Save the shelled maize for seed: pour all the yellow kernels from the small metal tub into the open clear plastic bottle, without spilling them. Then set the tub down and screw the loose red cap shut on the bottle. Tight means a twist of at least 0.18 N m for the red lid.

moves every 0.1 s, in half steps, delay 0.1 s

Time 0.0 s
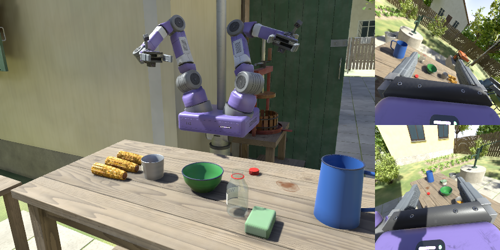C515 R473508559549507413413492451094e486466660 L599497543454507412417463541094e572477645

hold
R500502500
R499508496504500499500
R496518489508502499500
R496528480513502500500
R494542477517504501500
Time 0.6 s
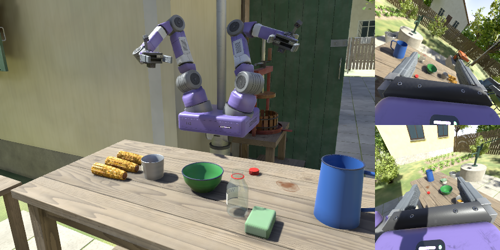C515 R473510557548510413413494451094e484466659 L599497543454507412417463541094e572477645

R492554471523506501500
R491566467528506501500
R490576463530506503500
R489584461533510504500
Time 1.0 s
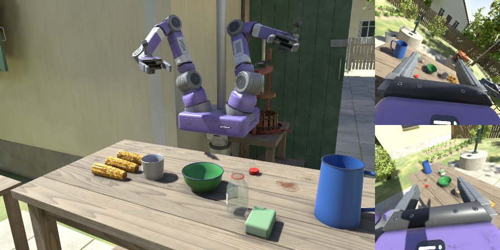C515 R471523551545526415411502454094e478467652 L599497543454507412417463541094e572477645

R487592460534512506500
R487596460534512508500
R485600461535514509500
R485600461534516512500
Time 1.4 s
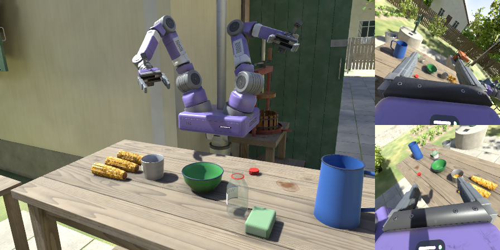C515 R468544542537549421408509463094e470469641 L599497543454507412417463541094e572477645

R487600460532518515500e459522440
R486596458528520516500e458528436
R484590457523520518500e463532432
R489582455519520519500e466536429
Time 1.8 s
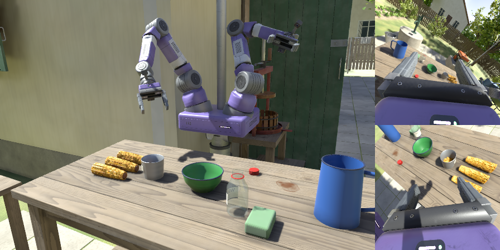C515 R465565533520569431403506477094e461475627 L599497543454507412417463541094e572477645

R492574452513522521500e470540428
R496564449507524521500e472544429
R499554448501524521500e476550428
R505544446496524518500e480552429
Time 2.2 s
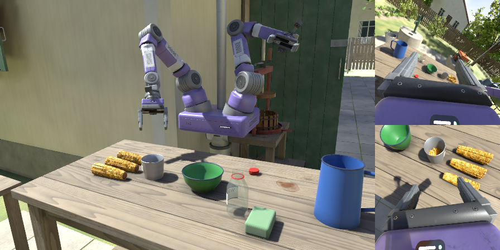C515 R464580524501577436401494491094e456482615 L599497543454507412417463541094e572477645

R511532444491526516500e485556431
R516524446486526515500e489558434
R520516451481526513500e494560437
R523508454478524509500e497560442
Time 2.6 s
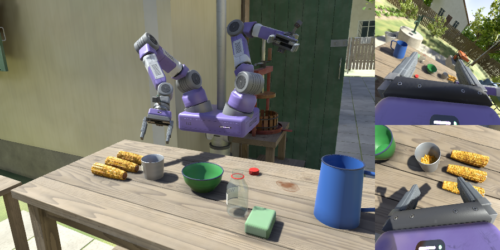C515 R466588512479572433402482511094e452494599 L599497543454507412417463541094e572477645

R525502460477524506500e503562444
R527496466476524504500e504558450
R527494472473524503500e508556453
R525492479473524503500e511558456
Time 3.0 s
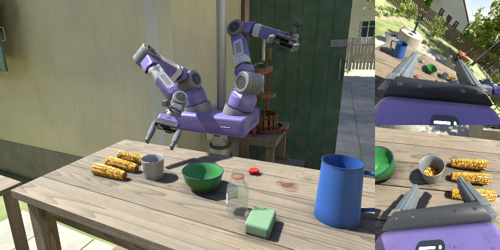C515 R473588502462556427408482534094e453510585 L599497543454507412417463541094e572477645

R523490486477522499500e511552465
R521490493478520497500e511546471
R520490496478518499500e512542473
R518492498480516498500e515540474
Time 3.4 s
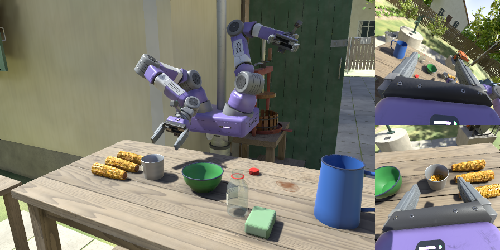C515 R478586499450544425415490551094e456521578 L599497543454507412417463541094e572477645

R515492501484516497500e511532482
R511494503487512498500e508524487
R508496504489510499500e507520489
R505496503493506498500
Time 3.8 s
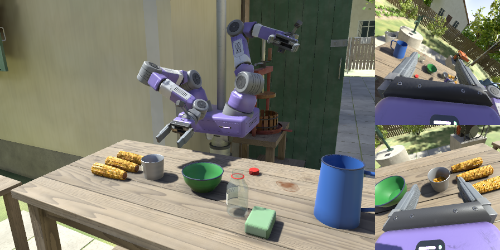C515 R480585500443537426420497560094e457525575 L599497543454507412417463541094e572477645

R503498501496504499500
hold
hold
hold
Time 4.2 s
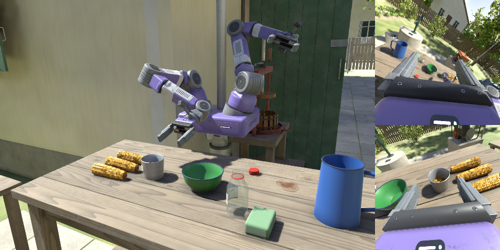C515 R481584500441534427422500563094e458527574 L599497543454507412417463541094e572477645

R500502500 L508492474497502499462
R499506498 L518484448493502498500
R501508496 L525480422491504497500
R499510498 L526478407490504495500
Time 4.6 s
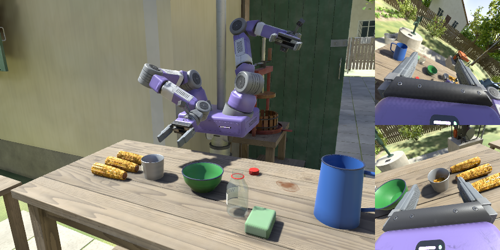C515 R481585500441534427422500563094e459528574 L601495535453505412417465543080e582473639

R497510499 L518486397490504495500
R497510499 L511498393490504495500
R499508498 L504510393490502495500
R499508498 L498518393491502497500
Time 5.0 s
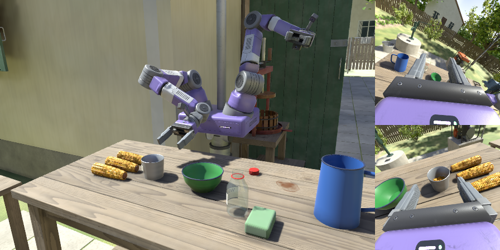C515 R481587499441534427422500563094e459529573 L605493513449500414417472549056e598468621

R497510499 L491524396491502497500
R497510497 L485532399492502496500
R499510498 L479540404492500496500
R499510498 L473546408493500498500
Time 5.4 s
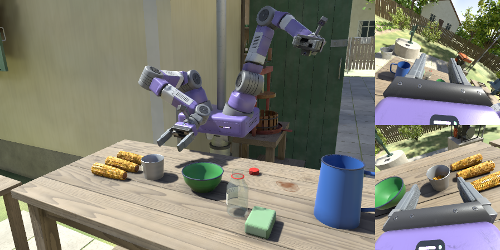C515 R480589499441534427422500563094e459530573 L603498493447497415418476552056e605466604

R499510498 L467550412493502498500
R497508499 L463554415492502496500
R497508499 L460558418492502496500
R497510499 L456560424495502497500
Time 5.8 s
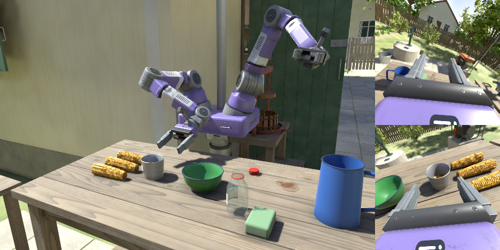C515 R480591499441534427422500563094e459532573 L596508473446494416418481555056e607469581

R499510496 L451562428495502497500
R499510498 L448564433493502498500
R499510498 L444568439493502498500
R497510499 L441570444493502498500
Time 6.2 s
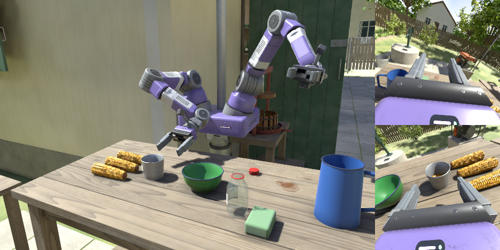C515 R480593498441534427422500563094e459533572 L585522457444491418419485557056e605476559

R497508499 L441570448494502496500
R497508499 L437570451494502496500
R499508498 L435570456493502498500
R499510498 L432572461493502498500
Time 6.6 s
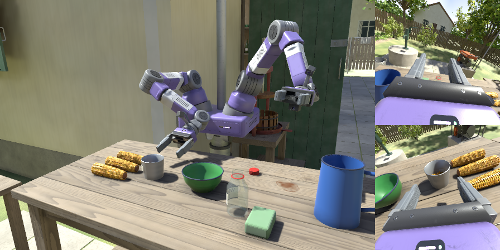C515 R479595498441534427422500563094e459535572 L570539444442488420420491560056e598491538

R499510498 L432574466492502496500
R497510499 L429574469492502496500
R497510499 L428574473492502496500
R497510499 L429574475492504496500
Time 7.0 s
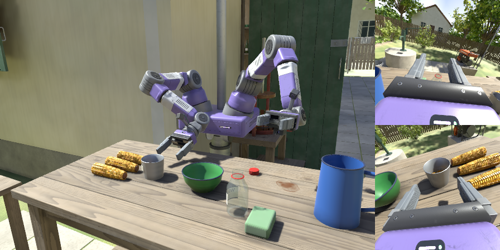C515 R479597497441534427422500563094e459536572 L554555437440484422421496561056e591506526

R499508498 L444574477494502496500
R499508498 L461572479
R499508498 L478558484498500501500
L488540489
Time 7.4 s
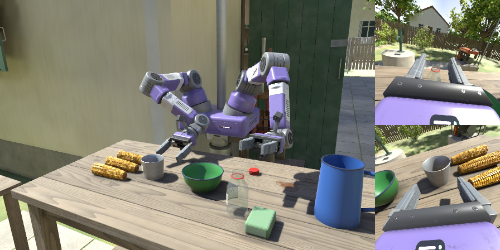C515 R479599497441534427422500563094e460538572 L543571432438483423422500562056e585522520

R500502500 L496520495
L499506498
hold
hold
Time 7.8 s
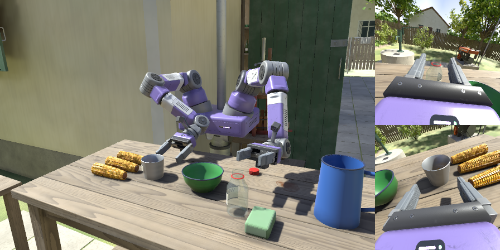C515 R479600497441534427422500563094e460538572 L542575431439482423422500563056e585525519

R487510485 L491504491
R473518471 L480508479
R461520460 L472510472
R457518453 L468510468
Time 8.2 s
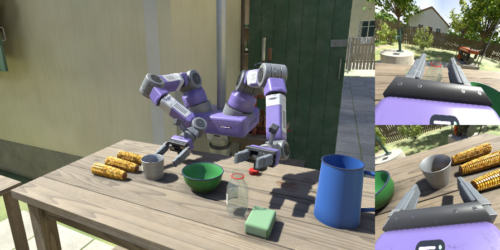C515 R474603491441534427422500563094e459540572 L539577427438482423422500563056e583528518

R456516451 L471508470
R461512452 L476506472
R467506458 L482504477
R474500466 L485502480
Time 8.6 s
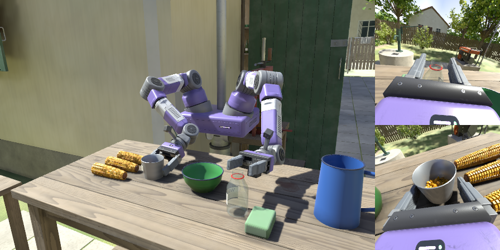C515 R465605481441534427422500563094e460543571 L533578421438482423422500563056e579535517

R482500477 L487500485
R489500485 L491502491
R493500492 L496500495
L499500498
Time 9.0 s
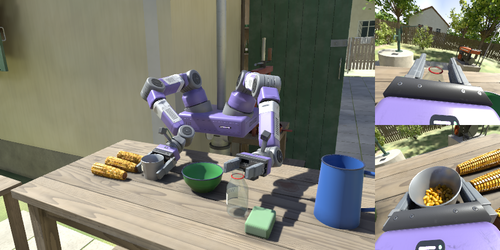C515 R462605477441534427422500563094e460544571 L531578418438482423422500563056e578537517

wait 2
R501500502500500500495 L502500499500500500495
R503500501 L503500501
hold
R502500499500500500495 L500500500499500498495
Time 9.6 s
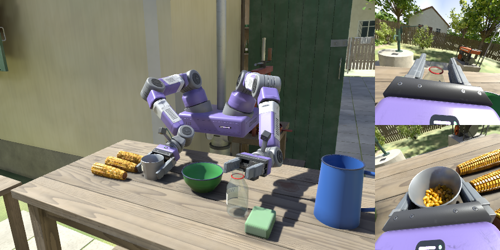C515 R462605477441534427422500563089e460544571 L531578418438482423422500563051e578537517

R500500500
R500500500500500500495 L500500500500500500495
hold
R500500500500500500495 L500500500500500500495
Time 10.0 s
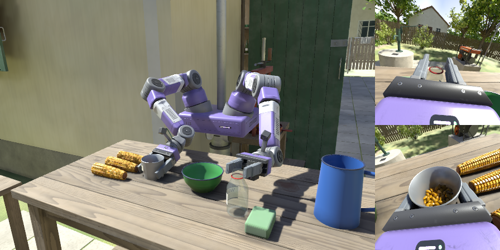C515 R463605477441534427422500563082e460544571 L531578418438482423422500563042e578537517

hold
L500500500500500500495
hold
L500500500500500500495
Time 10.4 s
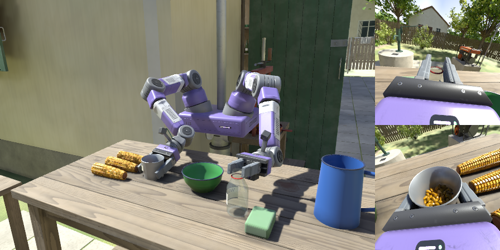C515 R463605477441534427422500563082e460544571 L531578418438482423422500563032e578537517

hold
L500500500500500500495
hold
L500500500500500500495
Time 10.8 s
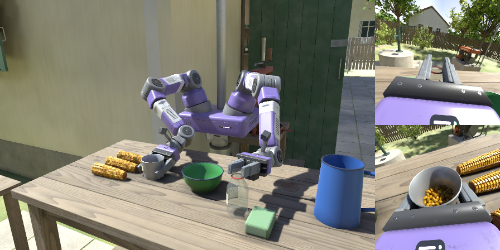C515 R463605477441534427422500563082e460544571 L531578418438482423422500563029e578537517

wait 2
R501480504500494500500 L497480505502502499500
R503458508500490500500 L496456512
R504436511500486500500 L492432520500504500500
R507428515500480500500 L489426525501506497500
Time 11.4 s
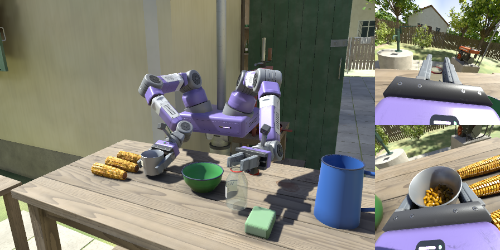C515 R463598479446534423418500557082e456537574 L530570421437483424423500564029e579528518

R506428519500474500500 L485422532501508497500e503416522
R509436522500470500500 L479426545503510495500e501414527
R510458524500468500500 L473444564503514495500e504422530
R511478526500468500500 L466462581504520492500
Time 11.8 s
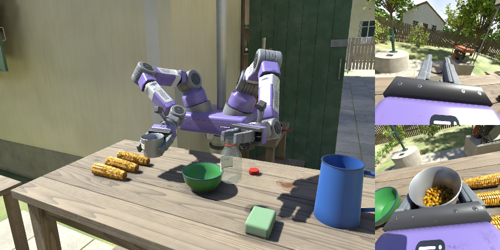C515 R465584484464534413408500538082e447524584 L526555431431487429428501569029e580510524

R511494526500468500500 L461484591506522492500
R511498526500466500500 L458496596506522492500
R511500528500466500500 L458502601504524492500
R511500528500466500500 L456502601504524492500
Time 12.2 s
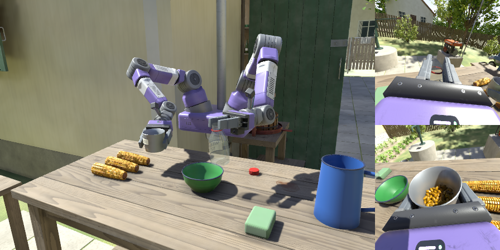C515 R467584489487534407401500514082e440521595 L517553452420494441440502580029e581498531

R513502527500468500500 L458504601505524490500
R511502528501468502500 L458504601505524490500
R511502528499468504500 L457506599506524492500
R509500527499472511500 L459510598506522492500
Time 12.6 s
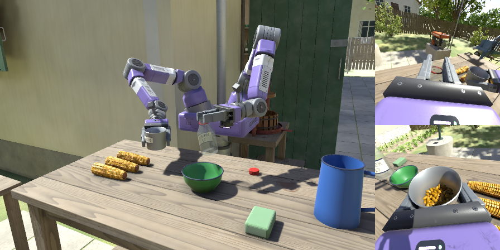C515 R470584496509534406401498490082e433522605 L508554474411502455455502589029e581490536

R506490517498482520500 L461518593504522492500
R502480506495492529500 L465528585504520492500
R500478500494498532500 L470538573504518492500e478502497
R499476498494502532500 L473546566504516494500
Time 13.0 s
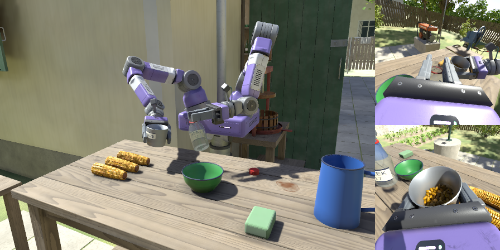C515 R471581498511533406404479481082e434517606 L501559492405508469469502595029e579488538

R497476499494502532500 L477550558503514495500
R500478500494500534500 L481552551503512495500
R500476500494500534500 L480552549503510495500
R500476500496500531500 L482552546503510497500
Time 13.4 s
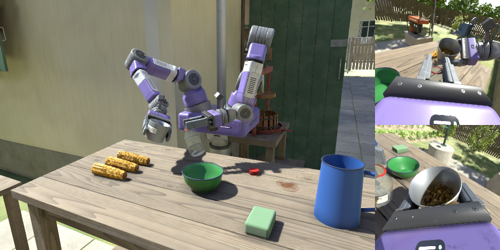C515 R470576498502531405412455483082e440509603 L496571504403513478478501597029e574493534

R500482500496500525500 L487542536501508497500
R500486500496500518500 L492530522501504497500
hold
L499504503
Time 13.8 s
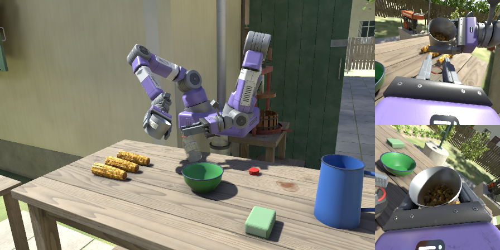C515 R470573498498528404419443485082e442505601 L494577510403514482481500598029e571497531

R500500500500500500500
hold
hold
L500500500499500509500
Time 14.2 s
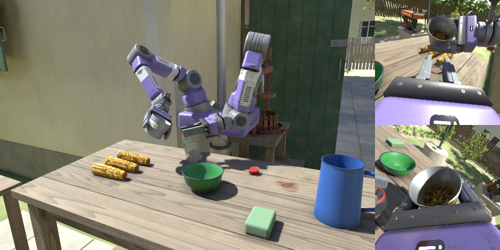C515 R470573498498528404419443485082e442505601 L494577510403514482481500598029e571498531

L500500500496500518500
L499500498494500527500
L500500500494500532500
L500502500496500531500
